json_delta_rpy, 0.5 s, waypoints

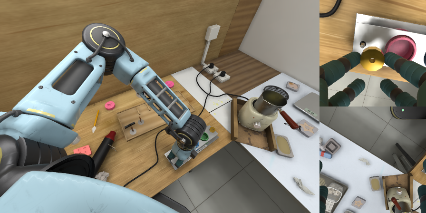R 264 -407 473, 0 0 -100, 0 100 0, 112, tips 19 -66 131, 19 66 131, -19 66 131, -19 -66 131. L 312 36 81, 1 0 -100, 93 -37 0, 24, tips 18 20 131, 19 -21 132, -19 -17 130, -19 17 130. Base. Head 26 51. Camera 114 36 627, 56 27 -78, 44 -90 0

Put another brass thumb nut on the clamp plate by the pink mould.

{"right": {"position": {"x": 8.7, "y": -5.9, "z": -4.3}, "rotation": {"roll": 0.2, "pitch": 0.4, "yaw": 0.0}}, "left": {"position": {"x": 5.8, "y": -4.0, "z": -2.0}, "rotation": {"roll": 0.2, "pitch": 0.3, "yaw": 0.0}, "grip": 0.07, "thumb": {"thumb_x": 0.0, "thumb_y": -5.7, "thumb_z": -1.3}, "index": {"index_x": 0.0, "index_y": 8.6, "index_z": -2.3}, "middle": {"middle_x": 0.0, "middle_y": 4.4, "middle_z": -0.7}, "ring": {"ring_x": 0.0, "ring_y": -4.6, "ring_z": -0.7}}, "base": {"forward": -15.9, "left": 11.0, "turn_left": 0.0}}
